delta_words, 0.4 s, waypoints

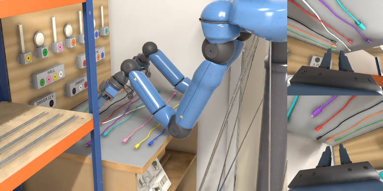R -72 579 2048, -43 74 52, -77 0 -64, 28. L -215 587 1592, -67 74 -7, 11 0 -99, 27. Base. Camera 690, -1 32 95, 100 2 0

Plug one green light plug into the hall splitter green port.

R left 43 down 13 away 52 tipaway 2 cw 26 tipleft 1 L left 117 down 4 near 19 tipnear 1 ccw 26 tipleft 2 B500500500
